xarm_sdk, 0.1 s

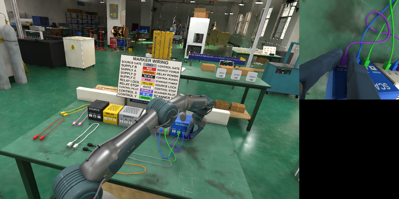R 542 -494 852, 6 24 -97, 21 95 25, 18. Base. Camera -337 -197 1481, 91 -3 -41, 0 -100 8
arm.set_servo_cartesian([542.4, -493.9, 851.7, 165.8, 0.3, 167.7])
arm.set_gripper_position(167)
base.move(0.0, 0.0, 0.0)

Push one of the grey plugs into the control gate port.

arm.set_servo_cartesian([535.1, -489.0, 874.9, 165.7, 0.3, 169.2])
arm.set_gripper_position(196)
